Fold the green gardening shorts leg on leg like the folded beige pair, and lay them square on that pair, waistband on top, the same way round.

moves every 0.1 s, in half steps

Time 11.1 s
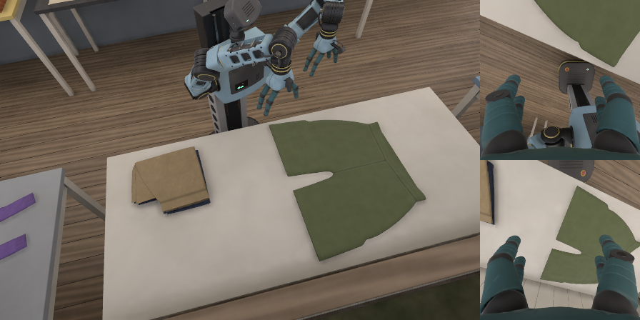C557 R522676421500600500582500557112t519434631i519566631m481566631r481434631e461659449 L572696487500600500418500443112t519566631i519434631m481434631r481566631e586666558

R497500500 L497498500
R492502500500504500500 L499500499500496500500
R483504501500512500500 L500502497500488500500
R473506503500520500500e465496488 L501504496500480500500e509508490
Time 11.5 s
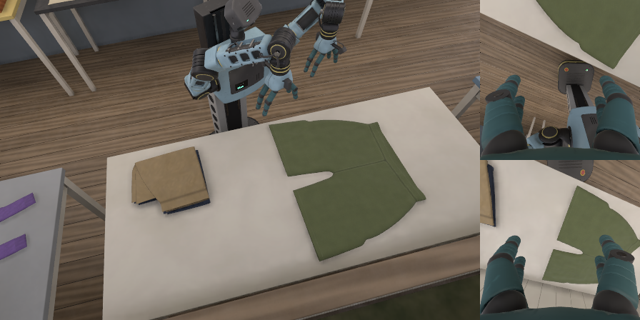C557 R521677421500600500585500553112t519434631i519566631m481566631r481434631e460658449 L572696487500600500420500440112t519566631i519434631m481434631r481566631e586666558

R468506503500524500500e458500481 L501504493500476500500
R463508502500528500500e455502478 L504506490500472500500
R460508502500532500500e452502481 L505506488500468500500
R458510502500534500500e451498488 L505506488499466499500
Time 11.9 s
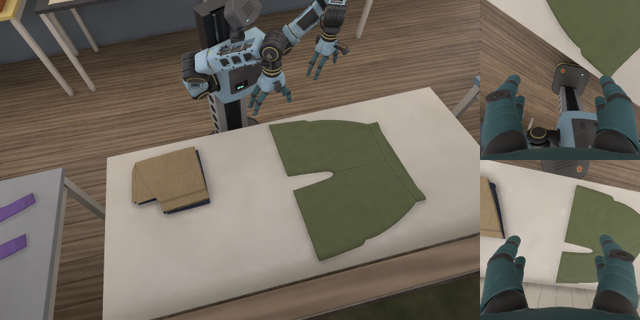C557 R514678421500600500593500537112t519434631i519566631m481566631r481434631e451658446 L573697485499600500432500426112t519566631i519434631m481434631r481566631e587667556

R455510502500536500500e450500490 L505506488499464499500e501500490
R453512504500538500500e447504487 L505508488499462499500e508506485
R451512504500538500500e447506487 L506508487500460500500e508508483
R449514502500540500500e447508487 L506510487500460500500
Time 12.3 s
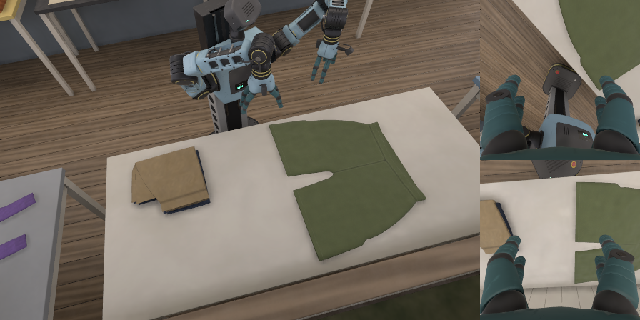C557 R506681421500600499599500514112t519434631i519566631m481566631r481434631e442658444 L575699483500600500452500412112t519566631i519434631m481434631r481566631e587667554

R446512503500542500500e447512487 L505508486500458500500
R446512503501544499500e448514488 L505508486500458500500
R446512503503544500500e449512494 L508508485500456500500
R446514503501544501500e450512495 L508510485500456500500e503504484
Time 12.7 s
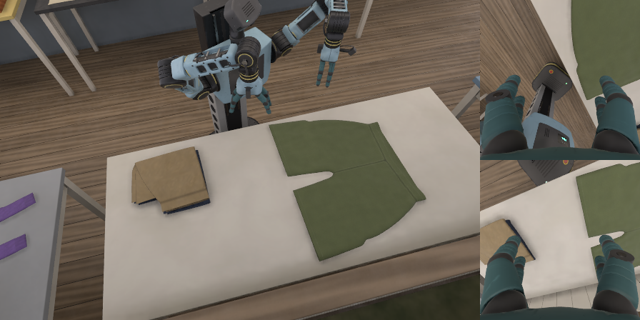C557 R497683421501600500599499487112t519434631i519566631m481566631r481434631e431660442 L576700480500600500477500403112t519566631i519434631m481434631r481566631e587667553

R446514503501544501500e451516491 L508510485501456499500e506506484
R446514503500544500500e451520491 L508510485500456500500
R446514503500542500500e451522491 L506508487499456499500
R448512504500542500500e456524489 L506508487499458499500
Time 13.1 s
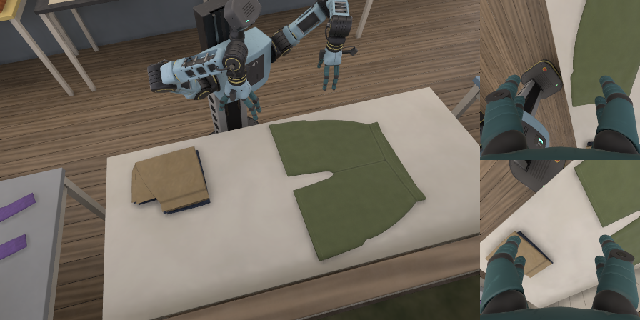C557 R487686422501600500592499461112t519434631i519566631m481566631r481434631e422663441 L578702477500600500505500400112t519566631i519434631m481434631r481566631e587667550

R449512505500542500500e459524492 L506508487499458499500
R451512504500540500500e461526492 L506510487500460500500
R452512502501540501500e463528490 L506508487500462500500e506506484
R455512502501538501500e467526492 L506508487500464500500e509510484
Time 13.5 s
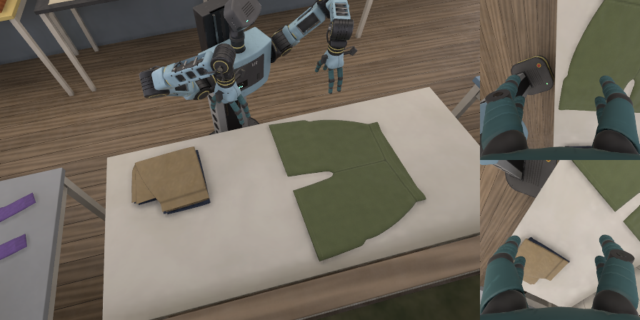C557 R479688422501600500579499438112t519434631i519566631m481566631r481434631e414668439 L579704474500600500529500404112t519566631i519434631m481434631r481566631e586667549

R458510502501536501500 L507506490500464500500
R461510505500532500500 L507508490500466500500
R463508505500530500500e469510510 L505506491500470500500
R466508504500526500500e474506514 L504506493499474499500
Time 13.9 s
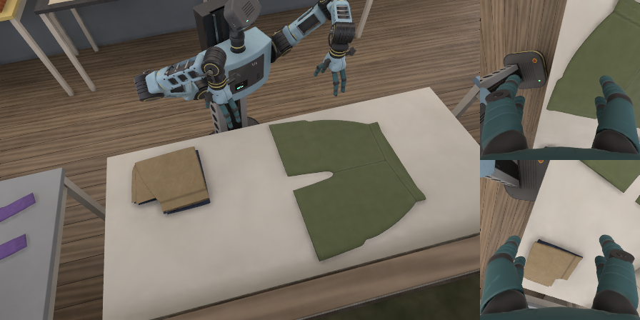C557 R472690422501600500565499424112t519434631i519566631m481566631r481434631e408672440 L580705472500600500548500412112t519566631i519434631m481434631r481566631e587667546

R470506503500524500500e478504512 L504504493499476499500
R479504502500518500500e485504508 L503504497500482500500
L501500499500490500500
hold
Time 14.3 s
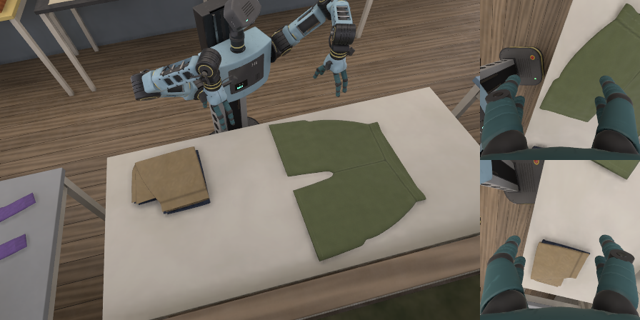C557 R468691422501600500557500418112t519434631i519566631m481566631r481434631e404673441 L581706471500600500557500418112t519566631i519434631m481434631r481566631e587666546

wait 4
R497498503
L499498504
hold
hold
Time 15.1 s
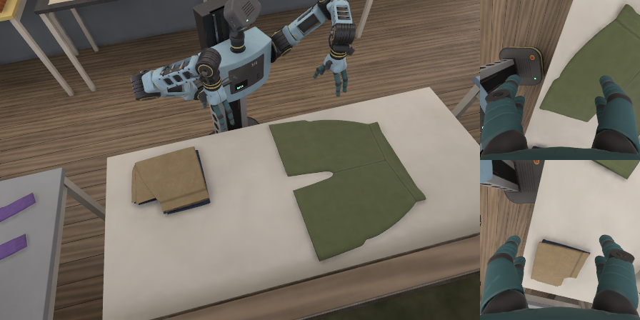C557 R468691422501600500557500418112t519434631i519566631m481566631r481434631e404673442 L581706471500600500557500418112t519566631i519434631m481434631r481566631e587666546

hold
hold
B500504500
B500513500
R503498506499500501500 B500525500
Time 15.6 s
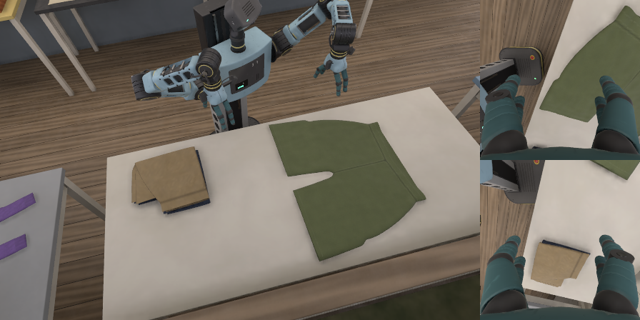C557 R469691423501600500557500418112t519434631i519566631m481566631r481434631e406673443 L582705472501600500557500418112t519566631i519434631m481434631r481566631e588666547

B500538500
B500548500
B500556500
B500560500
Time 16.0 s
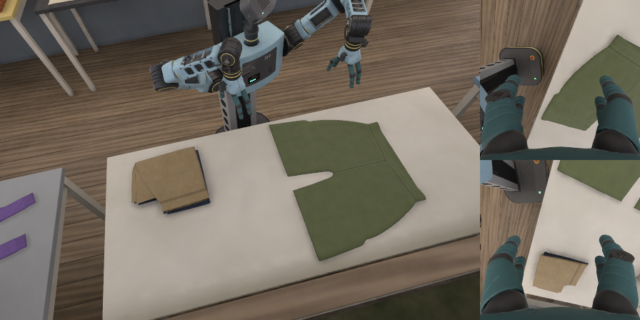C557 R487691435500600500557500418112t519434631i519566631m481566631r481434631e422673454 L599706484500600500557500418112t519566631i519434631m481434631r481566631e605667559

B500562500
B500562500
B500559500
B500553500
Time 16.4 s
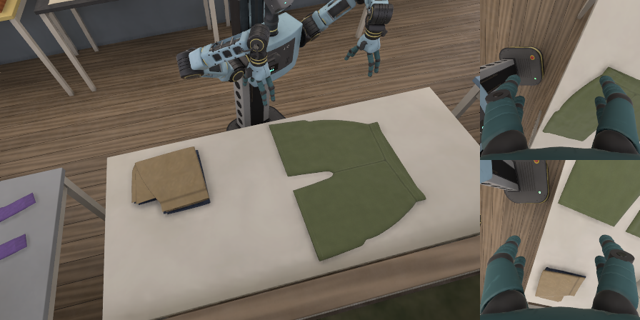C557 R509691451500600500557500418112t519434631i519566631m481566631r481434631e444673470 L621706499500600500557500418112t519566631i519434631m481434631r481566631e627666574

B500544500
B500534500
B500522500
hold
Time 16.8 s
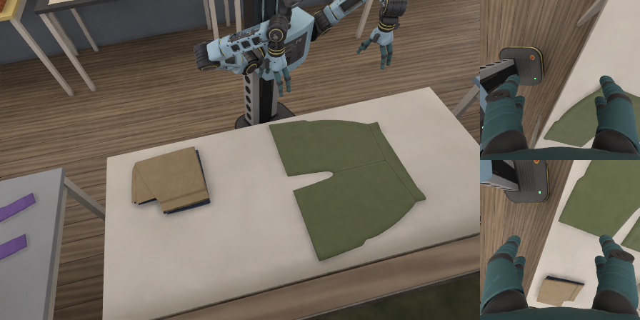C557 R522691460500600499557500418112t519434631i519566631m481566631r481434631e457673478 L635706508500600500557500418112t519566631i519434631m481434631r481566631e640666583

hold
hold
hold
hold
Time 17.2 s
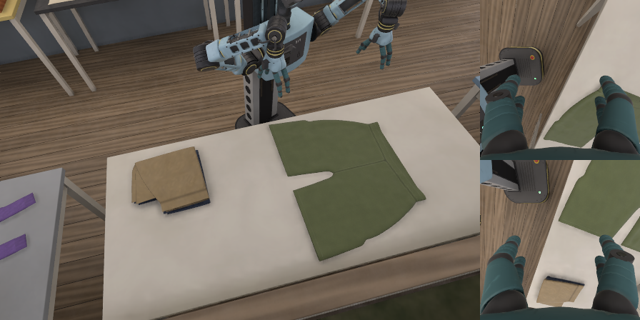C557 R521691459500600500557500418112t519434631i519566631m481566631r481434631e457673478 L633706508500600500557500418112t519566631i519434631m481434631r481566631e640666583

hold
hold
hold
hold
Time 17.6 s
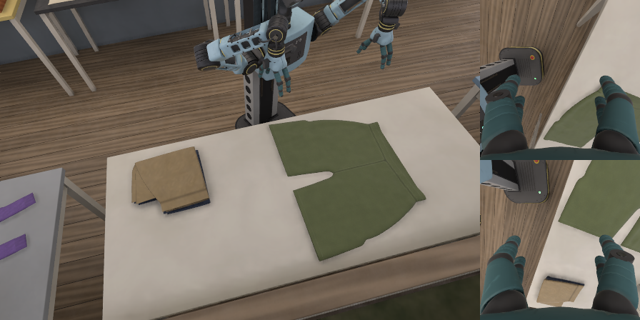C557 R522691459500600500557500418112t519434631i519566631m481566631r481434631e457673479 L634706508500600500557500418112t519566631i519434631m481434631r481566631e640666583

B504503492
B512507478
B522512461
B530516448
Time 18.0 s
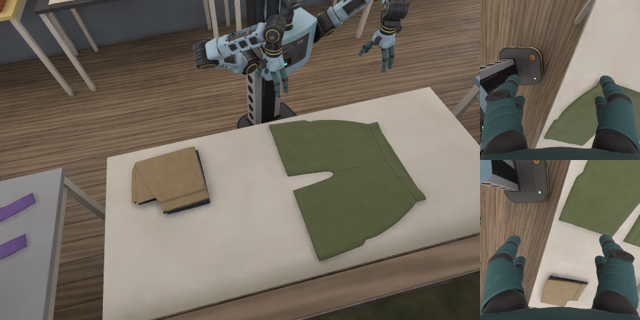C557 R519691458500600499551499414112t519434631i519566631m481566631r481434631e457673481 L634705500500600500551500414112t519566631i519434631m481434631r481566631e646666573

B535520439
B538521434
B538520433
B535519438
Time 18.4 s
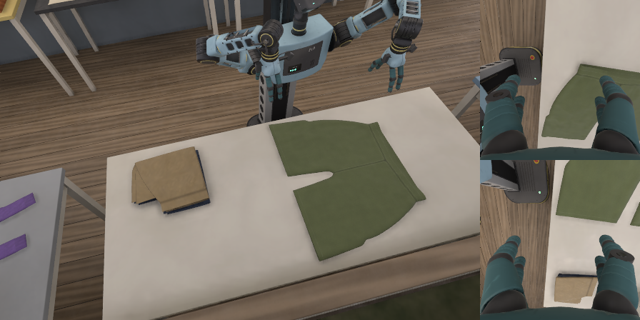C557 R515691453500600500534500406112t519434631i519566631m481566631r481434631e458673488 L636706471500600500534500406112t519566631i519434631m481434631r481566631e661666542

B529516447
B522512460
B513508475
hold
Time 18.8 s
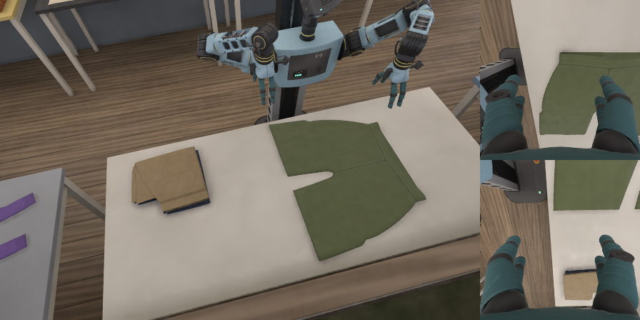C557 R511691451500600500521500402112t519434631i519566631m481566631r481434631e458673493 L633706453500600500521500402112t519566631i519434631m481434631r481566631e667666521

hold
hold
hold
hold
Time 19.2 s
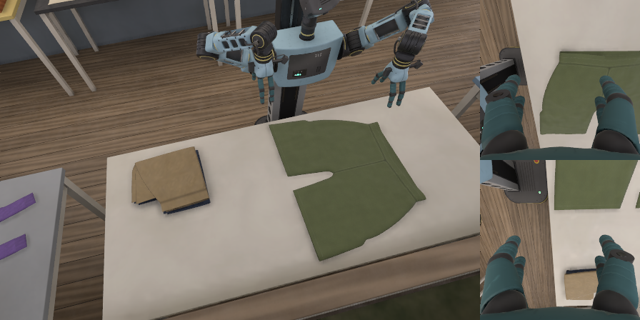C557 R510691452500600499521499402112t519434631i519566631m481566631r481434631e458673493 L633705454500600500521500402112t519566631i519434631m481434631r481566631e667666521

hold
hold
hold
R500500503
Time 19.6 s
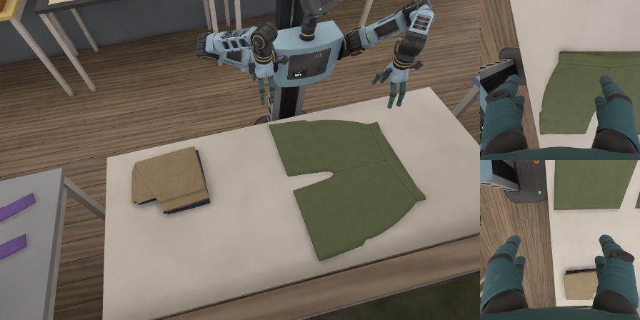C557 R511691451500600500521500402112t519434631i519566631m481566631r481434631e458673493 L633706454500600500521500402112t519566631i519434631m481434631r481566631e667666521

hold
Re496494499 L501502501e503494497
Re493490499 Le504486498
R500500503e490486499 Le507480498
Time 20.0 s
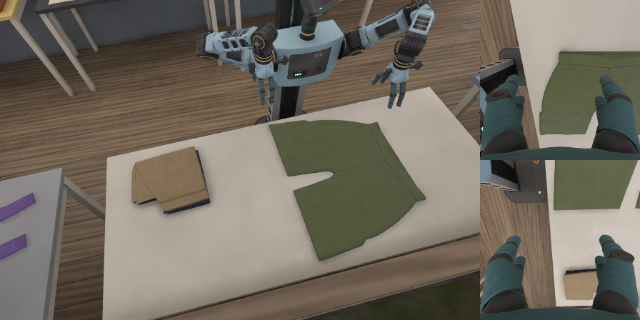C557 R511691451500600500521500402112t519434631i519566631m481566631r481434631e458672493 L633706454500600500521500402112t519566631i519434631m481434631r481566631e667665521

Re489484498 Le507478498
Re487482496 Le510474498
Re486478498 Le511470497
Re484476497 Le511466497
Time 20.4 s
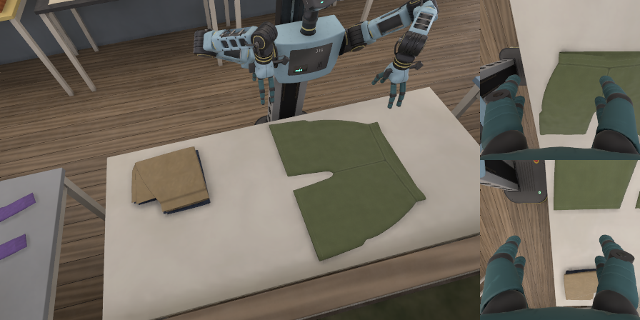C557 R511691451500600500521500402112t519434631i519566631m481566631r481434631e456669493 L633706454500600500521500402112t519566631i519434631m481434631r481566631e669661521

Re484474497 Le511464497
Re484474497 Le510462495
Re486474498 Le510462495
Re486474498 Le508462494
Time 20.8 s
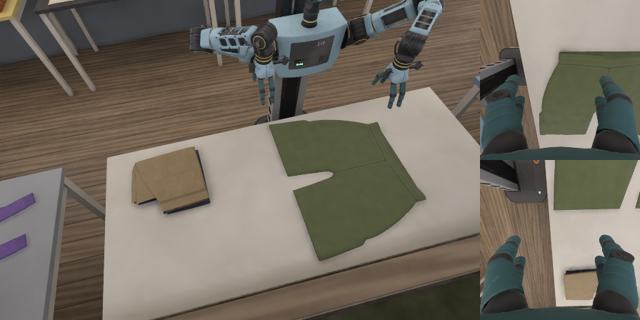C557 R511691451500600500521500402112t519434631i519566631m481566631r481434631e453664493 L633706454500600500521500402112t519566631i519434631m481434631r481566631e671654520

Re489474498 Le508464494
Re489476498 Le508464494
Re491478498 Le505468494
Re491480498 L499498501e505470494
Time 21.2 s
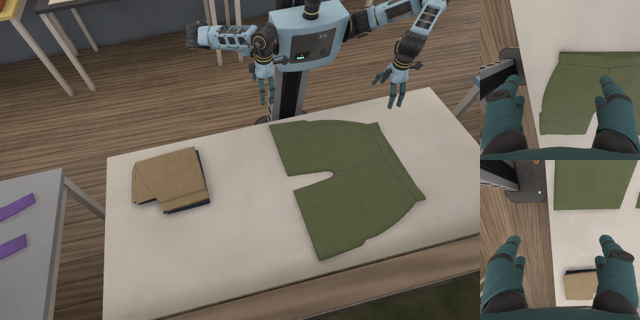C557 R511691451500600500521500402112t519434631i519566631m481566631r481434631e451660492 L633706454500600500521500402112t519566631i519434631m481434631r481566631e672648520

Re493482499 Le503476494
R500496503e496484499 L500496503e504480496
Re497488500 Le503486497
hold
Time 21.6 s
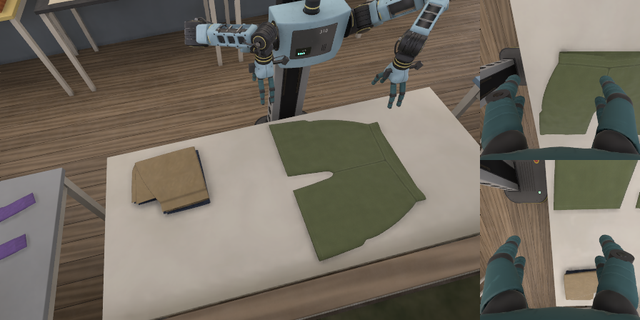C557 R511691451500600500521500402112t519434631i519566631m481566631r481434631e449657492 L633706454500600500521500402112t519566631i519434631m481434631r481566631e673644519

hold
hold
R507510504t500503500i500497500m500497500r500503500 L500506500t500497500i500504500m500504500r500496500
R516524506t500512500i500488500m500488500r500512500e502510486 L501516501t500488500i500512500m500512500r500488500e508514491
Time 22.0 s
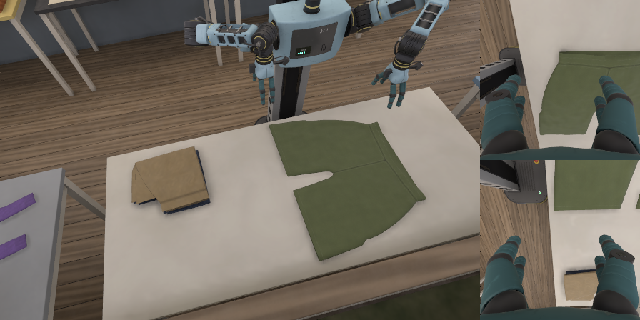C557 R511692452500600500521500402112t519436631i519564631m481564631r481436631e449657492 L633707454500600500521500402112t519564631i519436631m481436631r481564631e673643519

R523538507e503516479 L503526500t500488500i500512500m500512500r500488500e514524488
R526546507t500511500i500489500m500489500r500511500e503518476 L504532498t500489500i500511500m500511500r500489500e518532486
R530552508t500511499i500490499m500490499r500510499e505516477 L504536498t500489500i500511500m500511500r500489500e516534485
R530556508t500511500i500489500m500489500r500511500e506514478 L504538498t500489500i500511500m500511500r500489500e514528488
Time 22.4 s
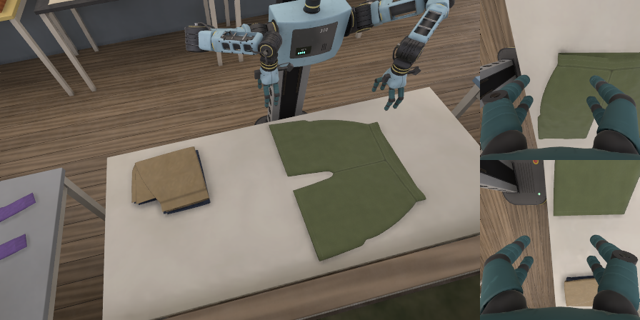C557 R516701452500600500521500402084t519451631i519551631m481551631r481449631e450660488 L634712453500600500521500402084t519549631i519450631m481450631r481551631e676648517

R532558510t500511500i500489500m500489500r500511500e508510480 L503540500t500489500i500511500m500511500r500489500
R530562508t500511500i500488500m500488500r500512500 L504542498t500489500i500511500m500511500r500489500
R529564510t500505500i500490500m500490500r500510500 L504546498t500498500i500503500m500503500r500497500e508524488
R527566509t500505500i500496500m500496500r500504500 L506548497t500487499i500519498m500519498r500481498e511532485
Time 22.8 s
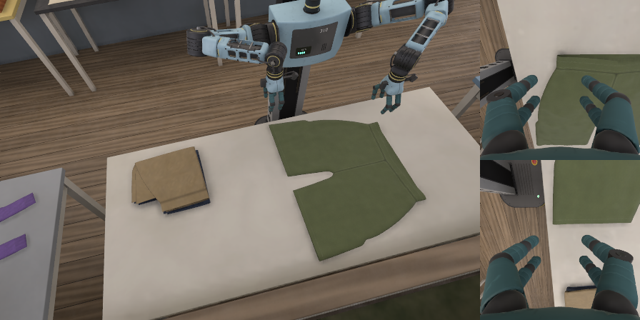C557 R522712454499600500521500402061t519462631i519538631m481538631r481462631e452661485 L634721452500600500521500402064t519539631i519459631m481459631r481541631e677652515

R527566509t500501500e510514474 L506548497t500497500i500504500m500504500r500496500
R524566509t500509499i500490499m500490499r500510499 L504548498i500503500m500503500r500497500
R522566509t500501500i500499500m500499500r500501500 L503548497
R517564508t500508499i500487498m500487498r500513498 L503548497i500498500m500498500r500502500
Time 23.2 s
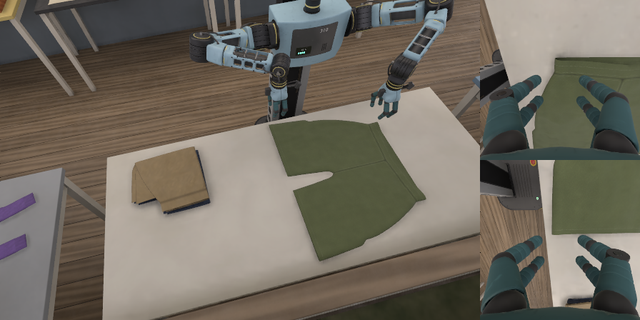C557 R526725455499600500521500402051t519467631i519534631m481534631r481466631e454663480 L635730452500600500521500402055t519536631i519465631m481465631r481535631e678657513

R514562505t500497500i500502500m500502500r500497500 L504546498e504526487
R513560504i500503500m500503500r500497500e510522477 L504544498e507532490
R510556504 L504544498e507530490
R509554505501498499500 L504542498500498500500
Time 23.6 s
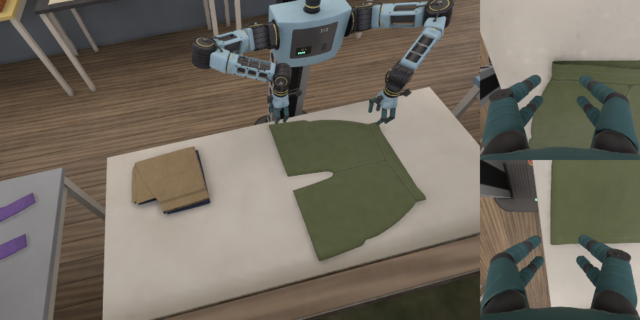C557 R528736455500600500521500402054t519465631i519535631m481535631r481465631e456666476 L636738451500600500521500402055t519536631i519464631m481464631r481536631e679662511

R507548504 L504538498
R503544503e506520487 L503534500
R500538503e504524490 L501530499
R500532503e502526491 L501524499
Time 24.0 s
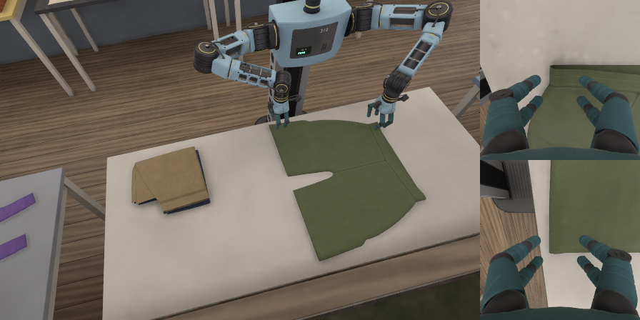C557 R529744455500600501522501402056t519464631i519536631m481536631r481464631e457669473 L636744450500600501522501402055t519536631i519464631m481464631r481536631e679665509

R500520503 L500514500
hold
L500502503
hold
hold
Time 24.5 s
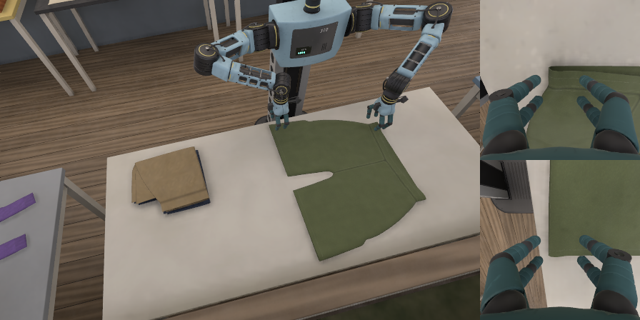C557 R529746455500600500522500402056t519464631i519536631m481536631r481464631e457671473 L637746450500600500522500402055t519536631i519464631m481464631r481536631e679665508

R500504500 L497502503
R500510500 L496508504
R499516501 L493514507
R500520503 L495518509
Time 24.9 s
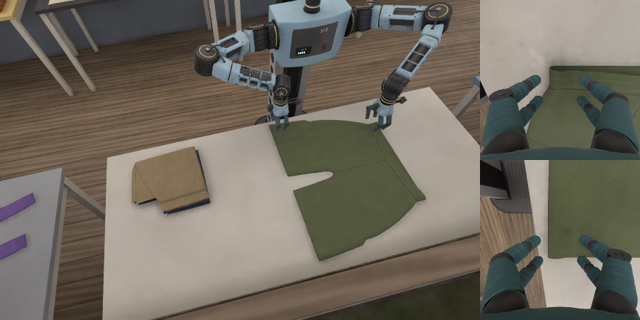C557 R529748455500600501522501402056t519464631i519536631m481536631r481464631e457672472 L636748451500600500522500402055t519536631i519464631m481464631r481536631e679666508

R501522501 L495520509
R501524501 L496522507e503516497
R500524500 L496524504e504524496
R499522501 L497524503e503524494
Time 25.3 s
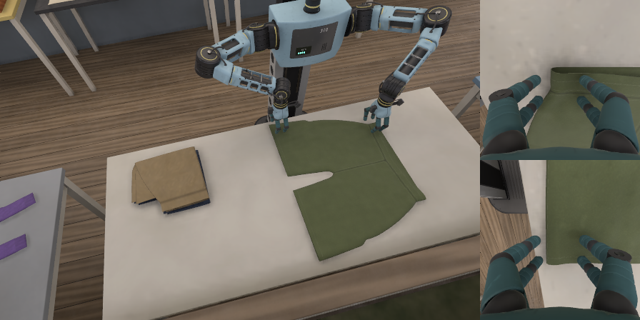C557 R529752455500600501522501402056t519464631i519536631m481536631r481464631e458673471 L635752452500600501522501402055t519536631i519464631m481464631r481536631e679668507

R499520501e501514496 L497522503
R499516501e500516497 L499518504
Re499514499
L500504503
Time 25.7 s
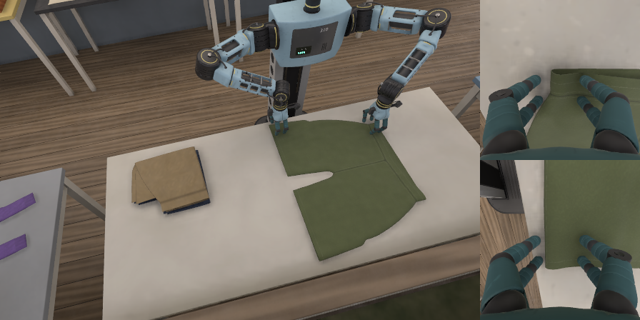C557 R529755455500600500522500402056t519464631i519536631m481536631r481464631e458675471 L635754452500600500522500403056t519536631i519464631m481464631r481536631e679670507

hold
hold
R501502499t500505500i500495500m500495500r500505500 L500504500t500495500i500505500m500505500r500495500
R501502496 L501504496
R503502494500500500500i500495500m500495500r500505500 L501504496t500495500i500505500m500505500r500495500
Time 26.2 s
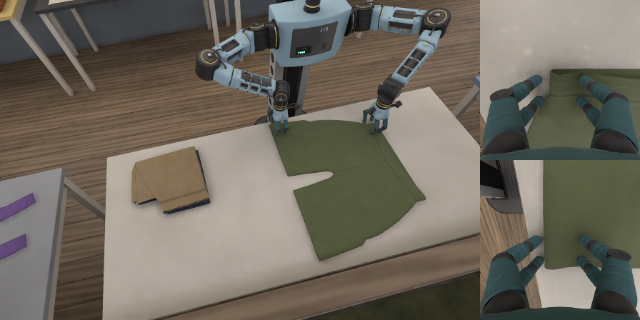C557 R529755455500600500522500402051t519467631i519534631m481534631r481467631e458675471 L635755451500600500522499403051t519534631i519467631m481467631r481534631e679670506

R501502496t500505500i500495500m500495500r500505500 L501504496t500495500i500505500m500505500r500495500
R501502496t500505500i500495500m500495500r500505500 L501504496t500495500i500505500m500505500r500495500
R503502494i500495500m500495500r500505500 L501504496t500495500i500505500m500505500r500495500
R503502494t500504500i500495500m500495500r500505500 L501504496t500495500i500506500m500506500r500495500
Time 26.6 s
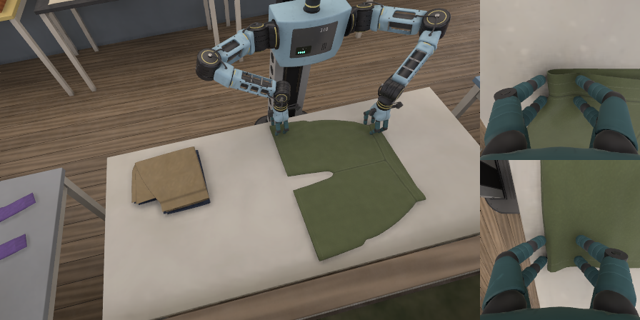C557 R530755453500600500522500402041t519473631i519530631m481530631r481471631e459675470 L635755450500600500522499402041t519529631i519472631m481471631r481529631e679670506

R501502493t500504500i500495500m500495500r500505500 L501504496t500495500i500506500m500506500r500495500
Rt500504500i500495500m500496500r500505500 L501504496t500495500i500506500m500506500r500495500
R501502496t500504500i500495500m500496500r500505500 L501504496t500495500i500506500m500506500r500495500
R503502494t500504500i500495500m500496500r500505500 L501504496t500495500i500506500m500506500r500495500
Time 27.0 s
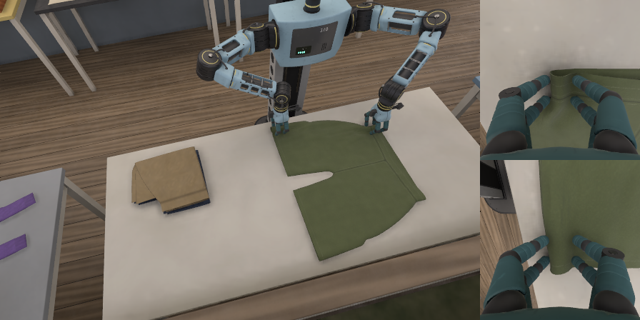C557 R530755452500600500522500402032t519477631i519525631m481526631r481476631e459675470 L636755449500600500522500402030t519525631i519478631m481477632r481524631e678670505

R501502493t500504500m500496500r500505500 L501504496t500495500i500506500m500506500r500495500
R501502493t500504500i500496500m500496500r500505500 L501504496t500495500i500506499m500507499r500495500
R501502493t500504500i500496500m500496500r500506499 L501504496t500495500i500506499m500507499r500495500
R503502494t500504500i500496500m500496500r500506499 L501504496i500506499m500507499r500495500
